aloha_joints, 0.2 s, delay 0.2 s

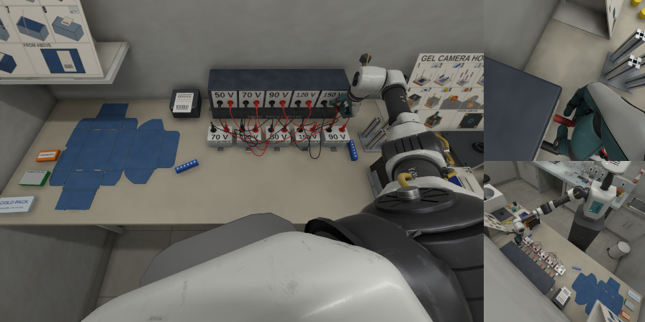R joints 27 50 46 -140 68 -89, 493 -593 94, 52 33 -79, -29 -80 -53, 6, tips 17 31 107, 18 62 108, 6 43 74, -10 41 66, -22 39 59. Torso joints 428. Base. Head -20 60. Camera 55 -29 713, 46 -17 -87, -34 -94 0
[0.475, 0.879, 0.810, -2.448, 1.183, -1.548, 0.06, 0.017, 0.031, 0.107, 0.018, 0.062, 0.108, 0.006, 0.043, 0.074, -0.010, 0.041, 0.066, -0.022, 0.039, 0.059, 0.428, 0.000, 0.000, 0.000, -0.350, 1.051]

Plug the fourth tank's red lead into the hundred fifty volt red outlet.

[0.471, 0.880, 0.814, -2.446, 1.183, -1.546, 0.00, 0.017, 0.034, 0.107, 0.019, 0.054, 0.108, 0.006, 0.043, 0.073, -0.010, 0.041, 0.065, -0.021, 0.039, 0.059, 0.428, 0.000, 0.000, 0.000, -0.350, 1.051]
